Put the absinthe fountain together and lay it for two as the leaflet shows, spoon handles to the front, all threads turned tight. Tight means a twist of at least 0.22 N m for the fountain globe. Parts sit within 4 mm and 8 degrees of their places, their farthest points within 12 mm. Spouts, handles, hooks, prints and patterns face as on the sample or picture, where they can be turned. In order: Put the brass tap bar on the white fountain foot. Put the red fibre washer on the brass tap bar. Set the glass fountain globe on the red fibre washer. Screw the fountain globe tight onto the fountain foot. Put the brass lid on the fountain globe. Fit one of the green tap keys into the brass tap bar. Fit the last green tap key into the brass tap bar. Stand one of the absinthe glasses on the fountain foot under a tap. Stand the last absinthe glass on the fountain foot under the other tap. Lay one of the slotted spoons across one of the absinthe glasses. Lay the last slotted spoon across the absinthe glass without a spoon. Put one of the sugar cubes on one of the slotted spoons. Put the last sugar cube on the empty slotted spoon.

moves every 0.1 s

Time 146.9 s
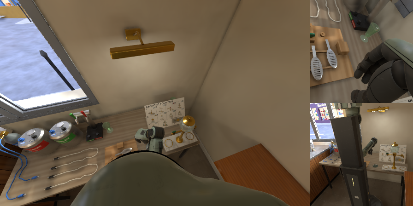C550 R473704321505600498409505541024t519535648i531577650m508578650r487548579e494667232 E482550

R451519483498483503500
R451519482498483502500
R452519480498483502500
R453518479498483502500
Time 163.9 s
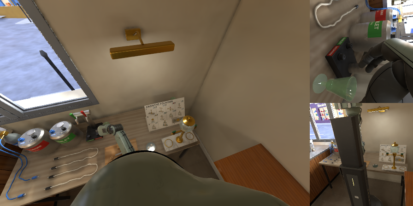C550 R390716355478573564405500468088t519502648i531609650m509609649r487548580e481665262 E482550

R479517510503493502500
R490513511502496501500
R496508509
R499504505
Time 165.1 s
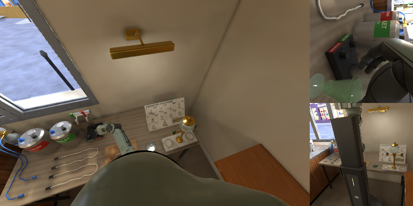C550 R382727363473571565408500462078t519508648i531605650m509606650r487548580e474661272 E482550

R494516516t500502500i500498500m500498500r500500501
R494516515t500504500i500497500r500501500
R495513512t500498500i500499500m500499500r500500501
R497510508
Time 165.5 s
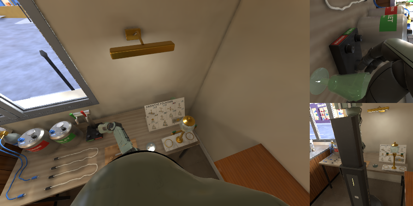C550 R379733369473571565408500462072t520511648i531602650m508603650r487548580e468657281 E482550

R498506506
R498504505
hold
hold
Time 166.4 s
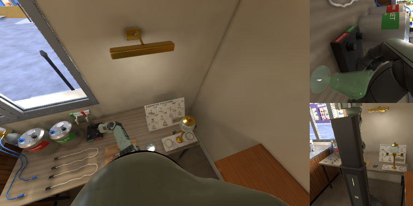C550 R379735370473571565408500462063t520515648i531597650m508598650r487548580e466654284 E482550

Rt500504500i500495500m500495500
Rt500499500i500495500m500495500
Ri500495500m500499500
Ri500495500
Ri500499500m500501500
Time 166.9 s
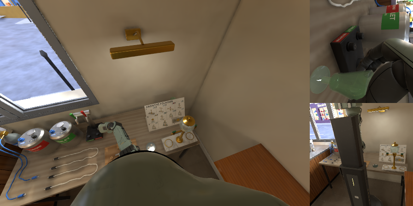C550 R379735370473571565408500461059t520514648i531590650m508595650r487548580e466654285 E482550

Rt500506500i500499500m500497500r500500499
Rt500511499i500497499m500495499r500500496
Rt501514499i499494499m500493499
Rr500500496
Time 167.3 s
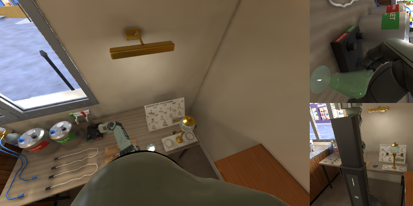C550 R379735370473571565408500462055t520517648i531590650m508593650r487548576e466654284 E482550

R500500500t501513499i499493499m499493499r500500496
hold
Rr500500497
Rt500513499r500501497
R500499500
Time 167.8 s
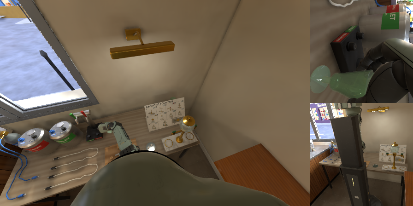C550 R379735370473571565408500462055t520517649i530590650m508593650r487549571e466654285 E482550

R500495500r500501497
R500490500
R502483500
R507479499m500493498r500502499
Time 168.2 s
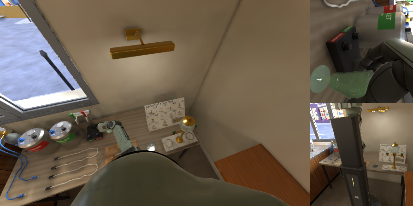C550 R379730370473571565408500461055t520517649i530590650m508593650r487550569e468656282 E482550

R521481499
R537486498501499499500
R548493497502497499500
R553497497502497499500
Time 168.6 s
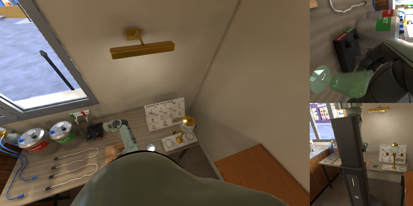C550 R396724369472570566409502459055t520517649i530590650m508593650r487551568e477661275 E482550

R555500497502497499500
R556501496502497499500
R556502495501497498500
R555503495501497498500
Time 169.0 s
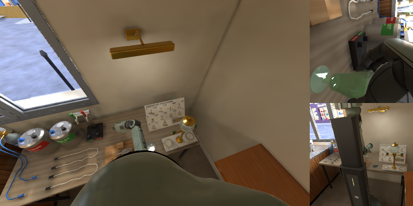C550 R421725367470569566411505455055t520517649i530590650m508593650r487551568e487665267 E482550

R555503495501497498500
R555502494502497498500
R555501493502497498500
R555499492501497499500
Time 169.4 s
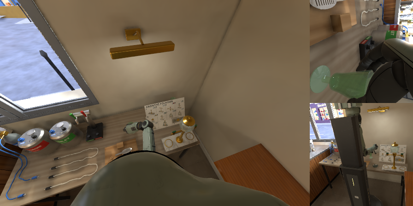C550 R445725364468568566414507450055t520517649i530590650m508593650r487551568e494666261 E482550

R554497490501497499500
R553494487501497498500
R549487483500497498500
R544479478
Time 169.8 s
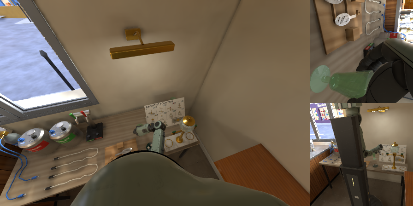C550 R467721358465568565416509446055t520517649i530590650m508593650r487551568e497667256 E482550

R533470473t499513498r499500499
R522464469
R510460467499502501500
R502460465498504502500
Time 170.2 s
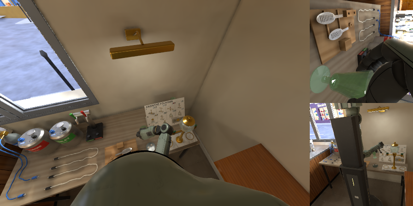C550 R476705344467568565415508448055t519517648i530590650m508593650r486551567e496668245 E482550

R501463462497506503500
R506468460496508504500
R518481462496509505500
R529495467496511505500
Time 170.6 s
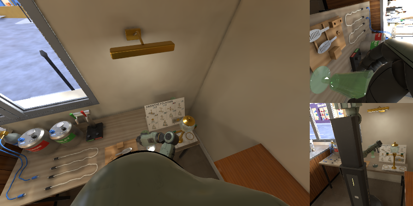C550 R482694327471570565409500459055t519517648i530590650m508593650r486551567e490667231 E482550

R535507474496513505500
R538515480496513505500
R540521486497515504500
R542525489497517502500
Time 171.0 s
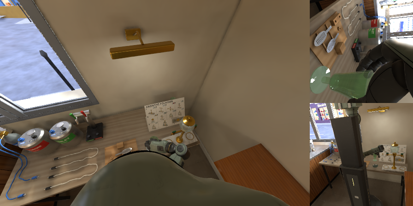C550 R499701319480572567402492480055t519517648i530590650m508593650r486551567e482666228 E482550

R541528493498519500500
R539529496500519498500
R538529502501518496500
R539529509501518494500
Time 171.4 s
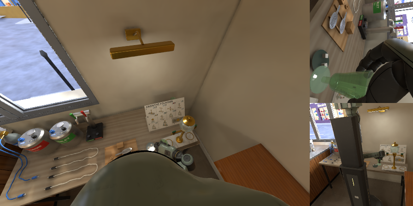C550 R517714319501572569400494507055t519517648i530590650m508593650r486551567e478666230 E482550

R537524517501515493500
R534516523501511495500
R526509522501506497500
R518504518500503498500
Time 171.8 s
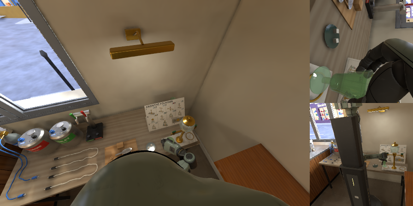C550 R531720327514571569402500520055t519517648i530590650m508593650r486551567e483667234 E482550

R509501511
hold
hold
hold
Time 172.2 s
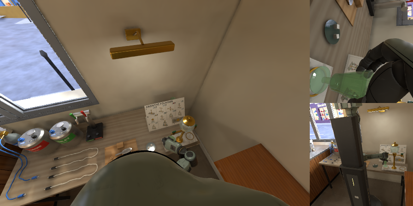C550 R532720329515571569402501521055t519517648i530590650m508593650r486551567e486667236 E482550

R501500501
R501503506
R500506511
R499510514
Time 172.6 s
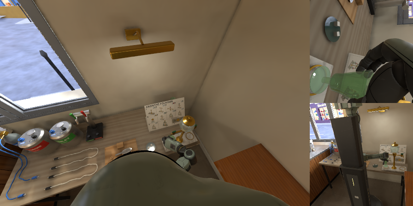C550 R532723333515571569402501521055t519517648i530590650m508593650r486551567e487668237 E482550

R498513514499500500500
R499513509
R500511503
R500509499
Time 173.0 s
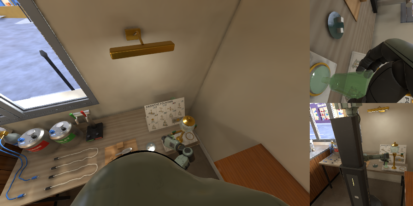C550 R532728336515572568402501521055t519517648i530590650m508593650r486551567e490668238 E482550

R500507499
R500504499
hold
hold
R499501500t499510499i500495499m501495499
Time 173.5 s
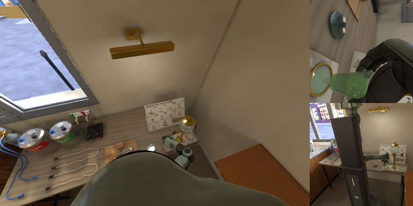C550 R532730336515571568402501521055t519517648i530590650m508593650r486551567e491668239 E482550

Rt500503500i500498500m500498500
Rt501500500i500501500m500501500
Rt501500500
Rt501500500i500502500m500501500
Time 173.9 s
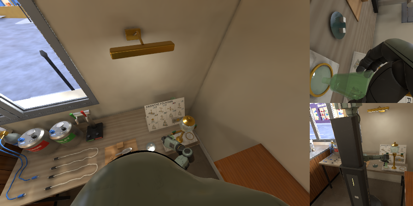C550 R532730336515571568402501521058t519515648i530591650m508594650r486551567e491668239 E482550

Rm500501500
Rt500498500i500503500m500503500
Rt500494500i500509500m500507500r500499504
Rt501491500i500512500m500509500r500499506
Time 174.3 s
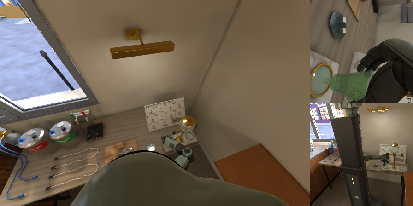C550 R532730336515571568402501521068t519511648i531598650m508599650r486551569e491668239 E482550

Rt501494500m500507500r501499506
Rt500498500r501499506
Ri500502500r500499506
Rt500501500r500499505
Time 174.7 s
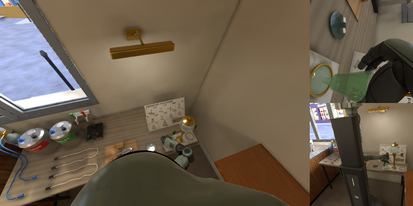C550 R532730336515571568402501521078t519507648i531604650m508604650r486549578e491668239 E482550

Rr500499503
hold
hold
R499495495t500497500i500503500m500503500
R498489490t500495500i500505500m500506500
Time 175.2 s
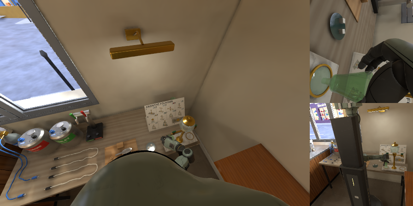C550 R532729334515572568402501521081t519506648i531607650m508606650r487548580e490668238 E482550

R497486487m500505500
R497485486
R496485485
R497485486500501501500
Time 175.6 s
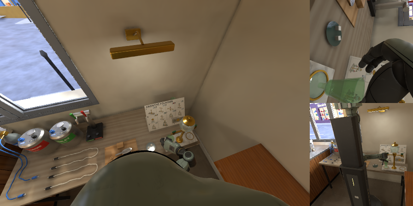C550 R530722328515571568402501521088t519503648i531609650m508610650r487548580e485667235 E482550

R497485486499503501500
R498484486498505500500
R500483486496509501500
R503483487494514502500
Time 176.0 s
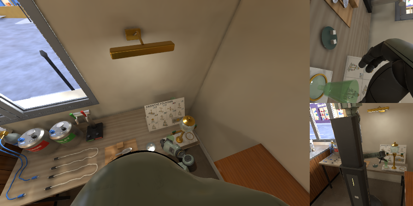C550 R530715321522575563405500532088t519503648i531609650m508610650r487548580e479666231 E482550

R506485489493516503500
R510486491493516504500
R513488493493516504500
R513490494493517504500
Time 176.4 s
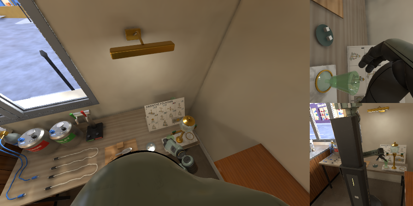C550 R535709317531583547416500555088t519503648i531609650m508610650r487548580e475665229 E482550

R513490494494517505500
R514490495495517505500
R515491495495517505500
R515492495495516506500
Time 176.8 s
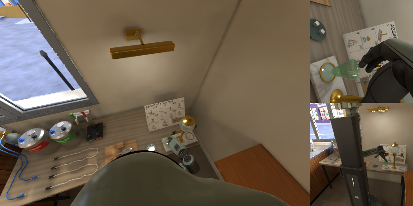C550 R542705314534589532433499575088t519503648i531609650m508610650r487548580e475665229 E482550

R515492496495516506500
R516491496496517506500
R515491496497517506500
R515491495497517506500
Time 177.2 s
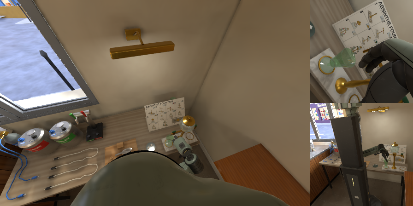C550 R548702311531593518455498589088t519503648i531609650m508610650r487548580e477666232 E482550

R515491495497517506500
R516491495497517506500
R516491495498517506500
R515491494498517506500
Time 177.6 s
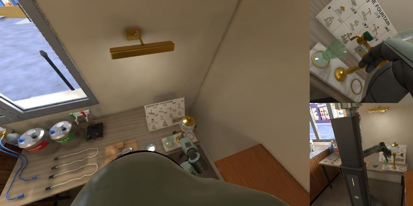C550 R555698308525597507480498598088t519503648i531609650m508610650r487548580e480667234 E482550

R515491494499517506500
R515491494499517506500
R515491494499517506500
R516490495500517506500
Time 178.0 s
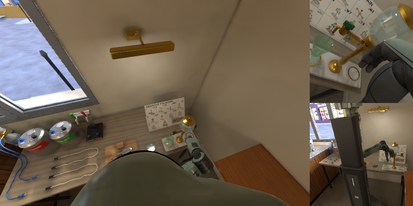C550 R562694305516599500506499600088t519503648i531609650m508610650r487548580e484667237 E482550

R516490494500518505500
R516490494500518505500
R515490494501517506500
R515491494501517506500
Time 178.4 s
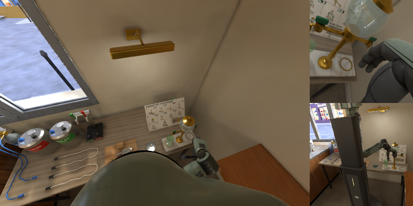C550 R568690303506600498533499594088t519503648i531609650m508610650r487548580e488668239 E482550

R516491494501517506500
R516491493502517506500
R515491493502517505500
R515490493502517505500
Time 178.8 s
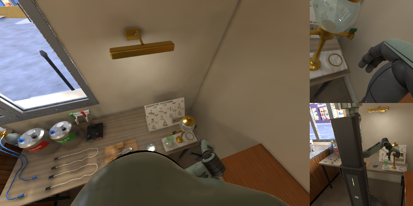C550 R575686300497600501557501582088t519503648i531609650m508610650r487548580e492668242 E482550

R515490493503517505500
R515491493504517505500
R514491493503517504500
R514491493503517504500
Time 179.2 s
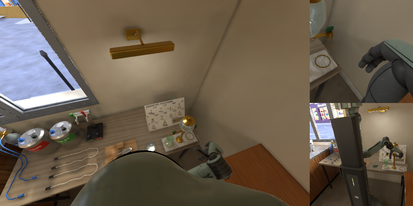C550 R581682297490599508576502565088t519503648i531609650m508610650r487548580e496668243 E482550

R514490493504517504500
R514491493505517504500
R513491493505518504500
R513491493505518504500
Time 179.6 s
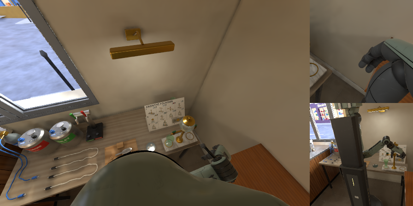C550 R587677294487597519591504542088t519503648i531609650m508610650r487548580e499668244 E482550

R513491493505517503500
R513492493505517503500
R512492493506517503500
R512492493506517502500
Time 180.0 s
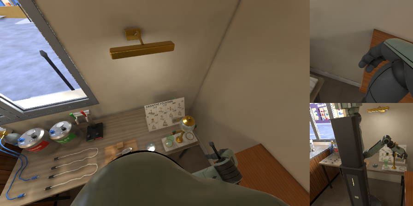C550 R593673292489595531598506517088t519503648i531609650m508610650r487548580e502668245 E482550

R512492493506517501500
R511491493506517501500
R512491493506517501500
R512491493507516501500
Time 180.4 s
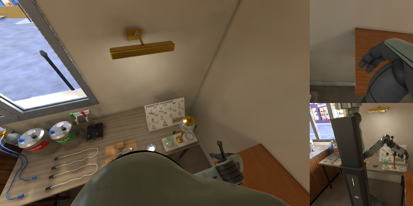C550 R598669289497591542599507492088t519503648i531609650m508610650r487548580e503668245 E482550

R512491493507517500500
R513491492507517500500
R513491492507517500500
R514490492506517499500
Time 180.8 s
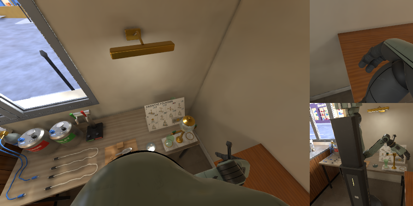C550 R605665286509586551594510467088t519503648i531609650m508610650r487548580e504668245 E482550

R514489493506515498500
R514489493505512498500
R512491494503509498500
R509494496502506499500
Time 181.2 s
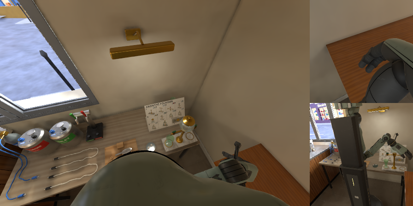C550 R611661284520582554587510453088t519503648i531609650m508610650r487548580e506667246 E482550

R504497498501503500500
R501499499
hold
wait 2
B503500494
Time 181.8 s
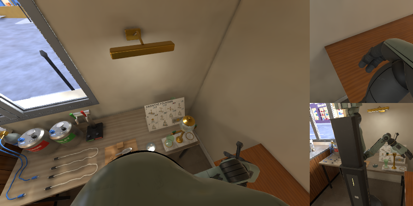C550 R612660283521581554587511451088t519503648i531609650m508610650r487548580e507667246 E482550

B507500484
B512500472
R500500501 B517499462
B522499454
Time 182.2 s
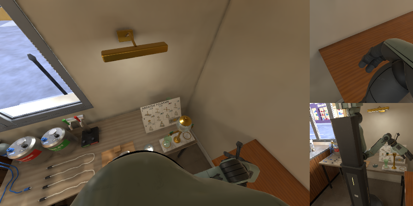C549 R612660283521581554587511451088t519503648i531609650m508610650r487548580e507667247 E482550

B524499448
B526499443
R500500499500501500500 B528498439
B529498438
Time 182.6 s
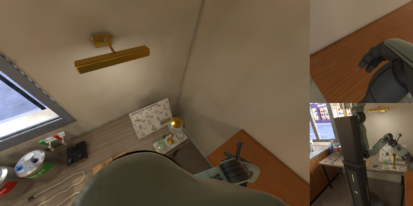C550 R612660283521581554586511451088t519503648i531609650m508610650r487548580e507667246 E482550

B527498441
B526499446
B523499451
B520499457
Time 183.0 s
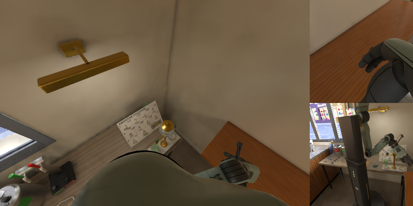C550 R612660283521581554586511450088t519503648i531609650m508610650r487548580e507667246 E482550

R500500500 B515499466
B511500477
B506500488
R500500500 B503500499
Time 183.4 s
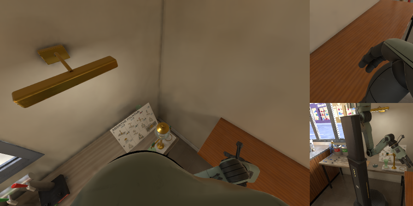C550 R612660283521582554586511450088t519503648i531609650m508610650r487548580e507667246 E482550

B505500510
B510500523
R499500502500499499500 B516500534
R498500504 B521501544
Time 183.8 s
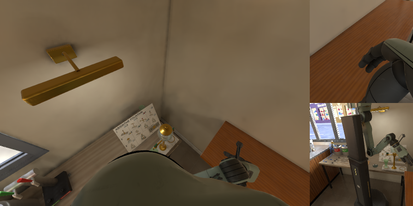C549 R611660284521581555587511451088t519503648i531609650m508610650r487548580e506667247 E482550

B525501552
B528501557
B529501560
B529501561
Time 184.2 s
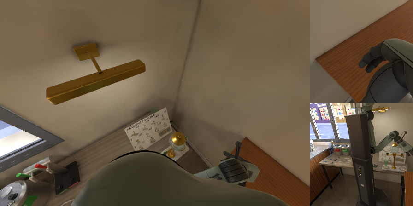C550 R611660283521581554587510451088t519503648i531609650m508610650r487548580e507667246 E482550

B529502560
B528501556
B525501549
B520501542
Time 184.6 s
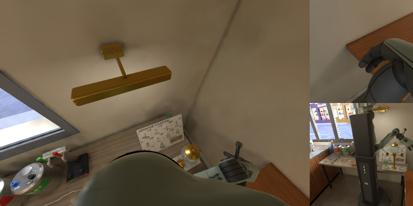C550 R611660283521581554587510451088t519503648i531609650m508610650r487548580e507667245 E482550

B515501534
B510500521
B505500509
R501500498
